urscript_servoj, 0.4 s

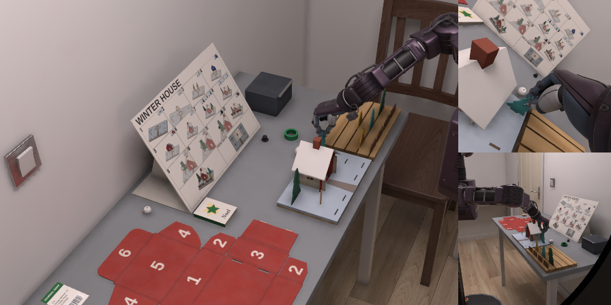R joints 96 35 -113 112 45 -54 80, 522 -39 97, 5 4 -100, 95 31 7, 0, tips 13 33 104, 20 44 106, 5 44 105, -9 35 47, -18 35 43. Torso joints 630. Base. Camera -381 1155 1242, 57 -53 -63, -71 -71 -5
servoj([1.6741, 0.6134, -1.9651, 1.9527, 0.7799, -0.9396, 1.3914])
rq_move(255)
set_thumb([0.013, 0.033, 0.104])
set_index([0.020, 0.044, 0.106])
set_middle([0.005, 0.044, 0.105])
set_ring([-0.009, 0.035, 0.047])
set_little([-0.018, 0.035, 0.043])
set_torso([0.630])
set_base([0.000, 0.000, 0.0000])

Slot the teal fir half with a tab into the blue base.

servoj([1.6710, 0.6060, -1.9843, 1.9491, 0.7598, -0.9290, 1.4124])
set_thumb([0.014, 0.045, 0.100])
set_index([0.018, 0.038, 0.103])
set_middle([0.005, 0.039, 0.103])
set_little([-0.018, 0.036, 0.043])
